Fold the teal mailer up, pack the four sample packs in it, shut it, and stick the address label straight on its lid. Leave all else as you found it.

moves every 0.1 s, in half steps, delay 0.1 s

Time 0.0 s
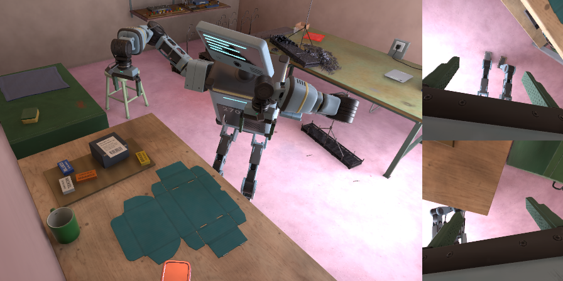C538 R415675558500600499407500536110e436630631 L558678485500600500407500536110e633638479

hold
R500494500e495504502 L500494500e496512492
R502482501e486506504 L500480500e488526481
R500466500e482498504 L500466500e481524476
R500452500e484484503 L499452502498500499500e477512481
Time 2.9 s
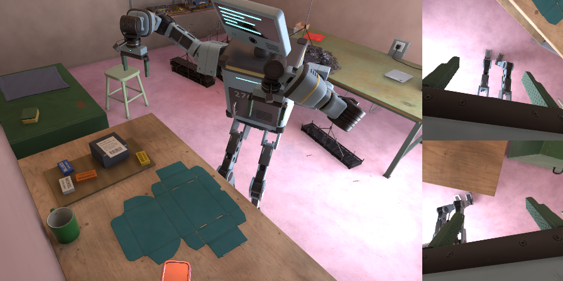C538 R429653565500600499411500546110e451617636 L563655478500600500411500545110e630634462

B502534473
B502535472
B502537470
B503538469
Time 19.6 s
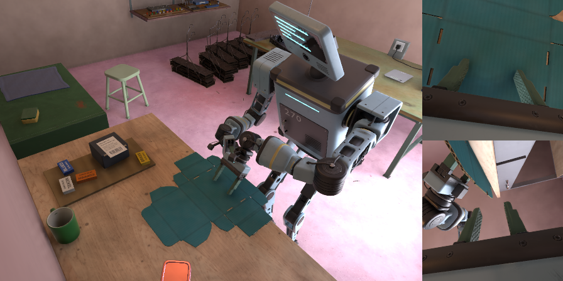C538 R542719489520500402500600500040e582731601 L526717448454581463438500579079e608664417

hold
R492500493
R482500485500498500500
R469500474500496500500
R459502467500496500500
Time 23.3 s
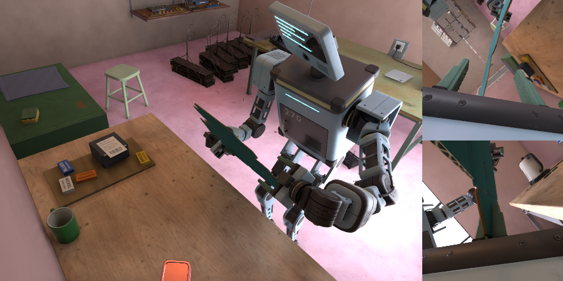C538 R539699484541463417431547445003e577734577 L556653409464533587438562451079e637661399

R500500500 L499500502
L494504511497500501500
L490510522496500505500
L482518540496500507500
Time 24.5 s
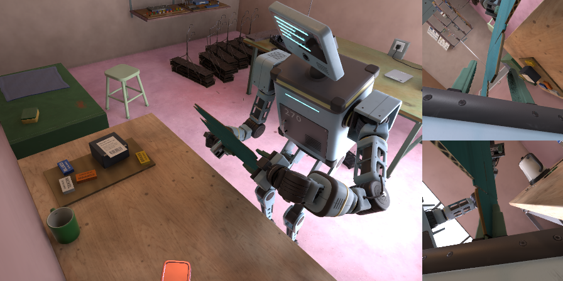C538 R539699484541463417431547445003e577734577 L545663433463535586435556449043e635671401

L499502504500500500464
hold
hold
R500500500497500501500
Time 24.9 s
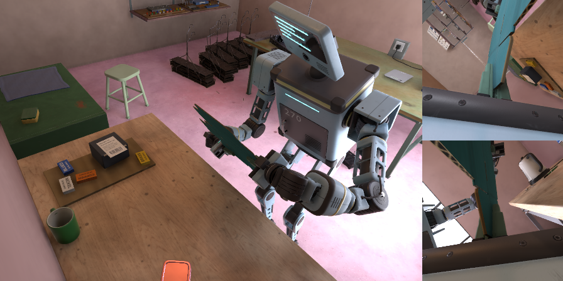C538 R539699484541463416431547445003e577734577 L545663434462535586435556449003e635671402

R500500500498500499500
R502500501505500491500 L497504497497500501500
R501500503513500481500 L496508494496500505500
R503502503524500468500 L492516493493500508500
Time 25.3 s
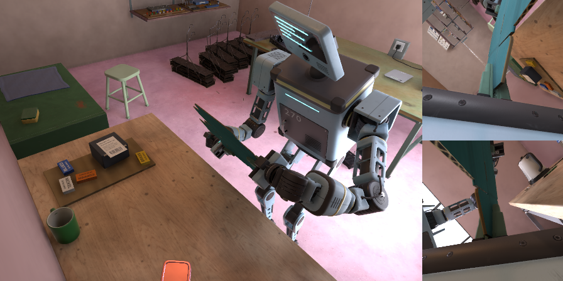C538 R540699484539464415433552447003e578734579 L545663433462535586435555448002e635672402

R503504503535500455500 L489522490490500511500
R501504503542500447500e506496544 L487526489489500513500
R499504502543500443500 L485530488487500514500
R496506499546500440500 L482536485486500516500
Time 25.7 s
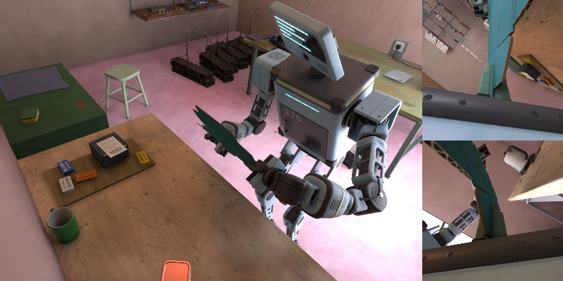C538 R540700484529476407456583465003e579734588 L542668431459537583431547445002e635674402

R494510498549500437500 L480546485485500518500e499510502
R493512496549500437500e455488527 L478550484485500518500
R492514493549500437500e452488511 L479554482483500518500
R488514492550500435500e446488498 L479556482483500518500
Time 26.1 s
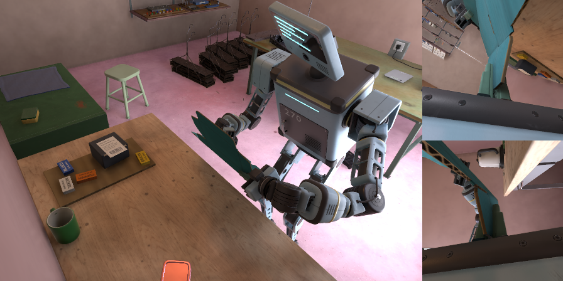C538 R539702483523499403498600498003e570731594 L538678428454540580426532441002e634677404

R484516490550500435500 L479560482485500518500
R483518488550500435500 L479562482486500516500
R483518488550500435500 L481564483488500517500
R483520488549500437500 L482564483488500517500
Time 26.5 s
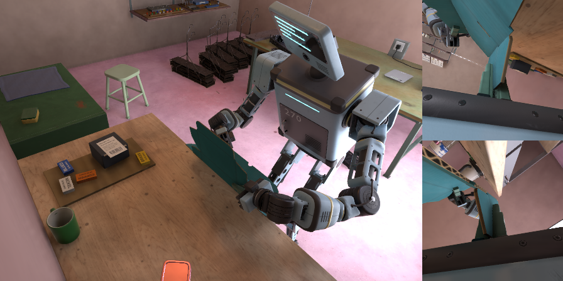C538 R536705481528523407542585533003e556728589 L533692425450542575423518439002e633682406

R483520488547500436500 L484562484488500515500
R484520486547500436500 L486554487491500514500
R483520488547500438500 L487550487494500511500
R482518490544500441500 L491544489495500509500
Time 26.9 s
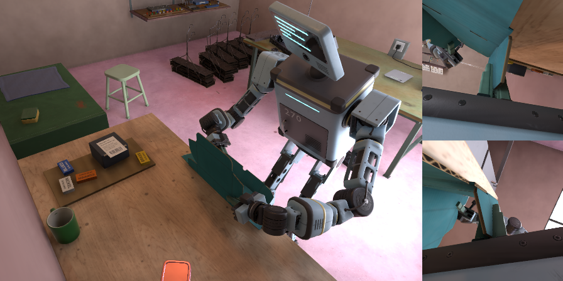C538 R532710477542539418571543556003e544723580 L530705423446543573422506438002e631687409

R486518491540500446500 L494542487495498509500
R486528491532500456500 L494538487496498507500
R489536494524500468500 L494532487498498506500
R492538497515500482500 L494528487
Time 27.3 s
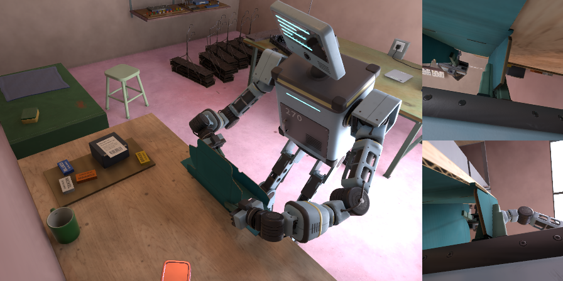C538 R529708475555542428578504562003e537718573 L530710422445543572421501439003e630688411

R494540498
hold
hold
L495526490
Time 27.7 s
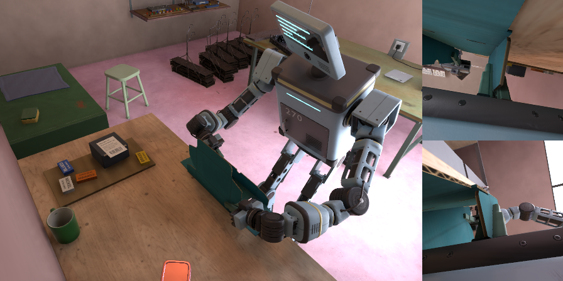C538 R529708475557541429578499562003e537718572 L530710422445541572421501439003e630688411

R495536496506500500510 L496522492498498499500
R497530490513500505507 L498520495
R501514479516500510522 L499516497500500500500
R511482462516500516500e482480460 L502516505
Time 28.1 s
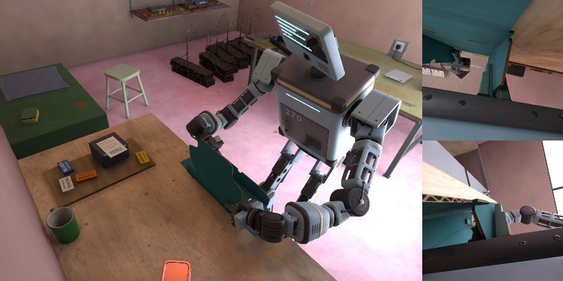C538 R528712475556547432578497562010e535717572 L529710421444541571422500438003e631689410

R519474450516500520523
R532478439513498517500
R540488433509498511500
R546492427504500506500 L497516509
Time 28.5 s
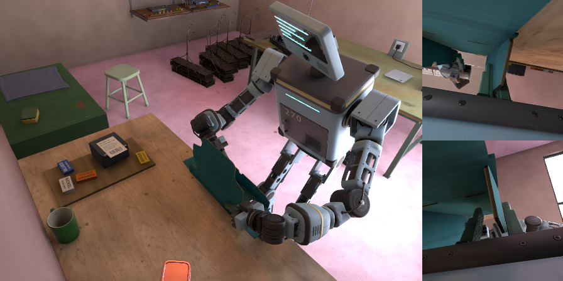C538 R532708465549561438578500562035e532712560 L530710421444541572421499439003e631689410

R547498425501502504500
R536502432502502507500
R519502443503502510500
R503508448506504515500
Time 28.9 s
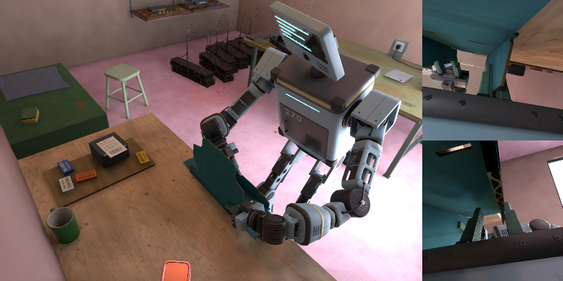C538 R540707453545566440579502562035e533710549 L530710421444541572421499439003e631689410

R487514458508504520500
R481526468508504520500
R481534476506504515500
R482536483503504510500
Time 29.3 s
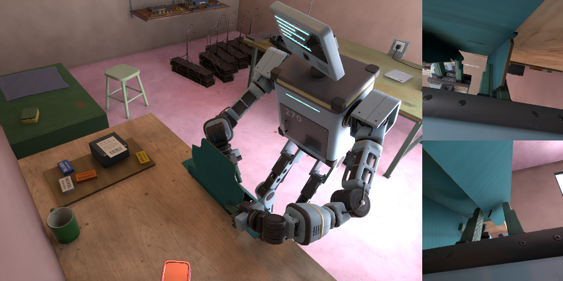C538 R539709446536575444579507561037e532705543 L530710421443541571421498438002e631689411

R482540483
R482540483
R484540484500504506506
hold
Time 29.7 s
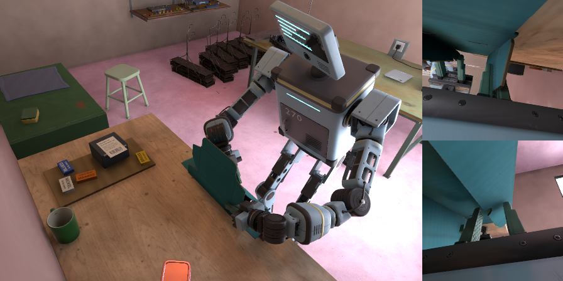C538 R539709446537576446579506561038e532705542 L530710421443541571422497438002e631689411

hold
hold
hold
hold
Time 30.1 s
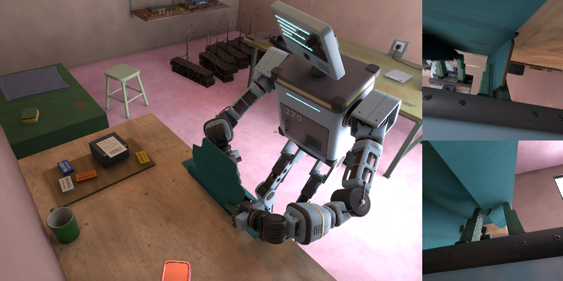C538 R539709446536576446579505561037e532705542 L530710421443541571422498438002e631689411

hold
hold
R487528487496504507500
R494518494495504502500
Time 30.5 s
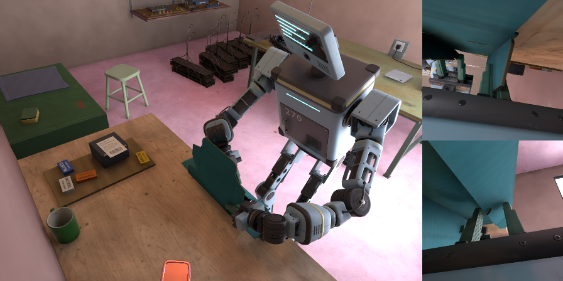C538 R538709446536576446579506561037e532705542 L530710421443541571422498438002e632689411

R506502502489502494500
R519488513486500485500
R528482529484496478510
R527484543486496478500
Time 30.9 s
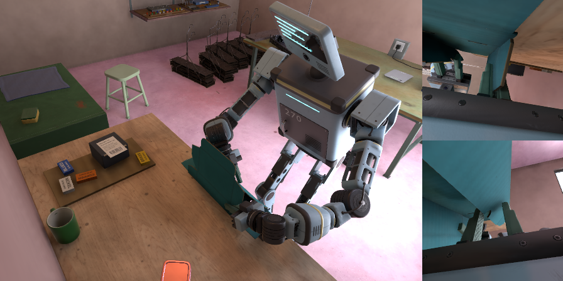C538 R541707448542569441579504561034e534710547 L530710421444541572421499438002e632689410

R507486553490496486500
R486484559496498492500
R467482565
R460480567
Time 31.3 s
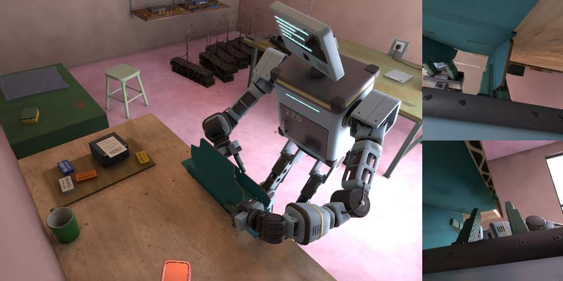C538 R541704460549562438579500562044e533713557 L530710421444541572421500438002e631689410

R458480568
R461482569502498501506
R475486574507498504500
R489492576512500508511
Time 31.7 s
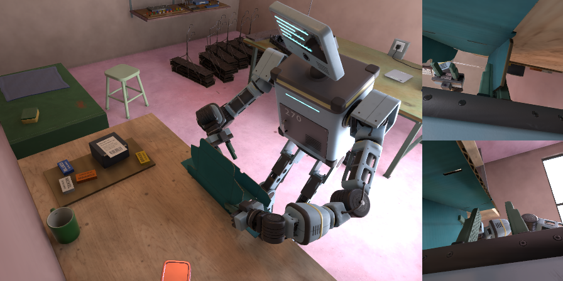C538 R533699475548563439578500562050e529711568 L530710421444541572421500438002e632689410

R502502579517500512500
R511512578518500515505e482482566
R511528565515498512500e490486566
R508542551510498508500
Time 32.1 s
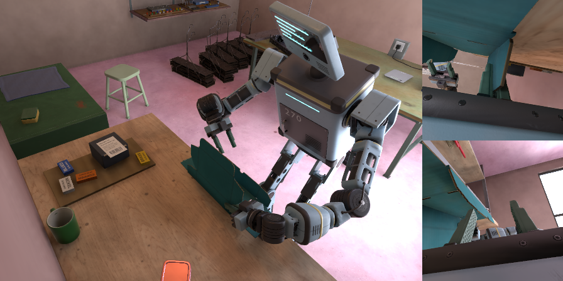C538 R534700492541574447579501562060e526709582 L530710421444541572421500438002e631689410

R498552529
R488554511502500501500
R473544493
R462528481
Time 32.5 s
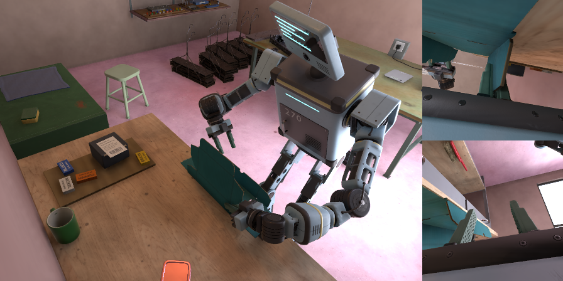C538 R533711497540576449578500562060e529711588 L530710421444541571421500438002e631689410

R458512469
R461504459
R472502452
R485502446
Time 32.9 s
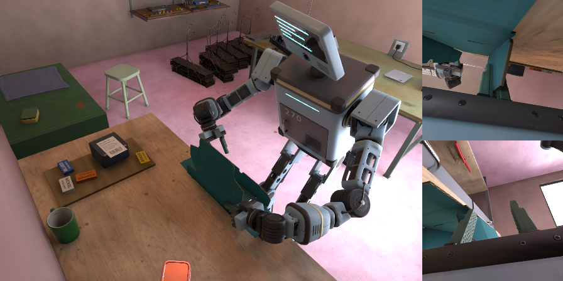C538 R525713490540576449578500562060e527709580 L530710421443541571422500438002e632689410

R499502442
R509502444
R513502450
R516502455500500500485
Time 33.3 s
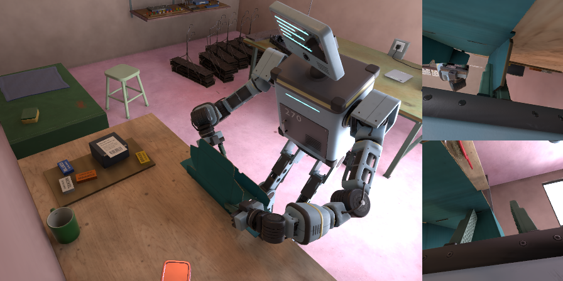C538 R525713478540576449578500562060e526709569 L530710421444541571421500438002e631689410

R519502464
R522502474500500500464
R518502483
R515502488500500500484
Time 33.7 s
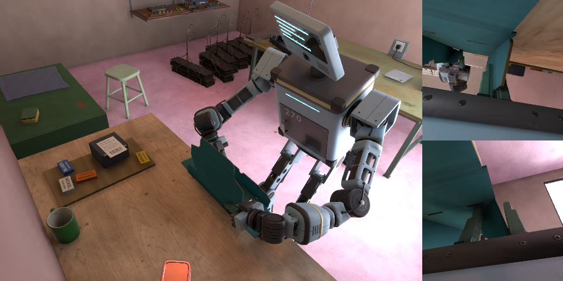C538 R529713471540576449578500562025e527709564 L530710421444541572421500439002e631689411

R501502496
R492502506500500500510
R482502517
R476502528501500498524
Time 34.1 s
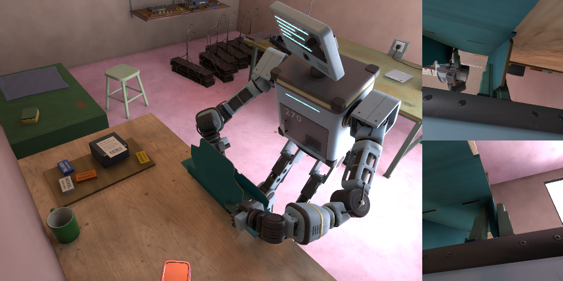C538 R529713471540577449578501562026e527709565 L530710421444541572421500438002e632689411

R474500540
R478502545500500500520
R483502538
R486500527
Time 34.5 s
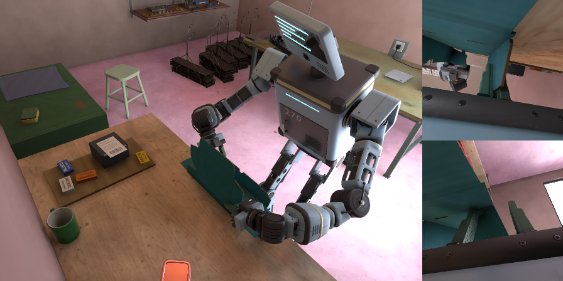C538 R524713480540576449578501562060e526709573 L530710421444541572421500438002e631689411

R493500514
hold
hold
hold
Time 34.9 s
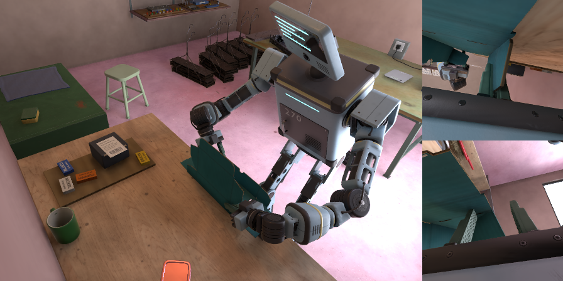C538 R523713483540576449578500562060e526709574 L530710421444541572421500438002e631689411

hold
R498502499
R496502499
hold
hold
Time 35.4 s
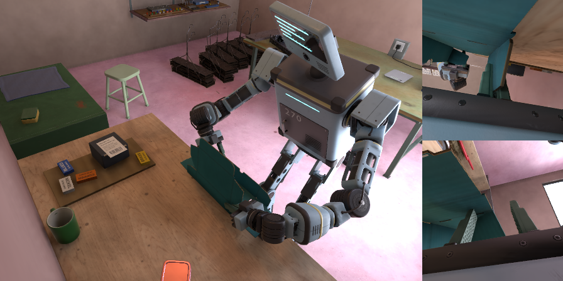C538 R523713482540576449578500562060e526708574 L530710421444541572421500438002e631689411

hold
R487498502496492505500
R472494507489482513500
R454488510477466524500
R440486509467452533488
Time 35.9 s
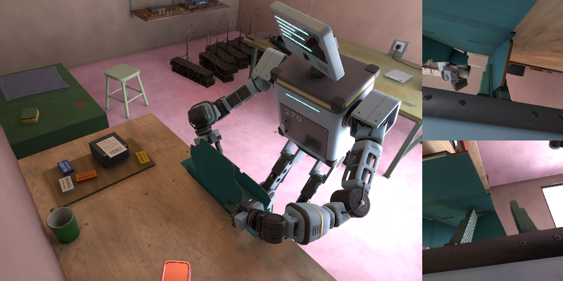C538 R519712483539576449572509569060e524706575 L530710421444541572421500438002e631689411

R431486504460440543500
R432490496454434548478
R432492489454432548500
R432496483456434548480
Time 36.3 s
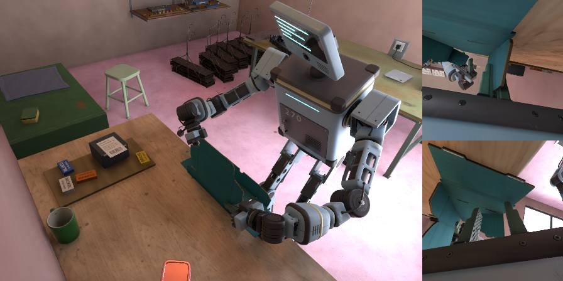C538 R505709484540572443527550582031e520701574 L530710421444541572421500438002e631689411

R430498476457436546500
R428500469460440543490
R431504460467452535500
R438508453476466526495
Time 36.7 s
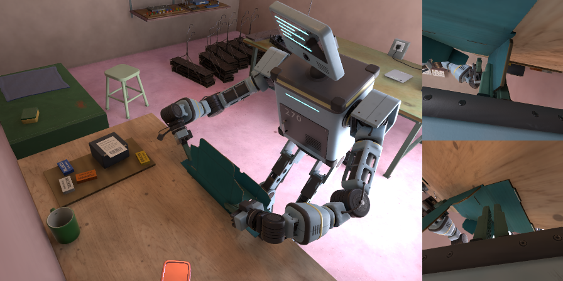C538 R490708478543568441472573563004e516693563 L530710421444541572421500438002e632689411

R459514448486480516500
R483516445
R507520449
R524518460
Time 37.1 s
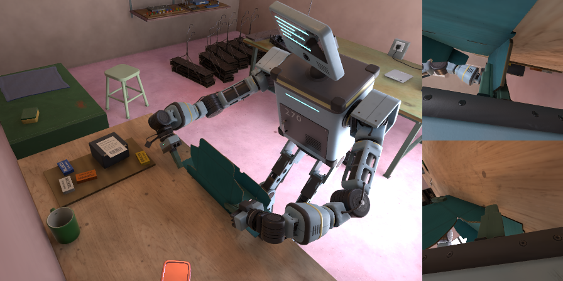C538 R483711467545567440458575551000e515687551 L530710421444541572421500438002e631689411

R534514482499502502500
R539510505499502504500
R539506522498504512500
R541502527497508522500
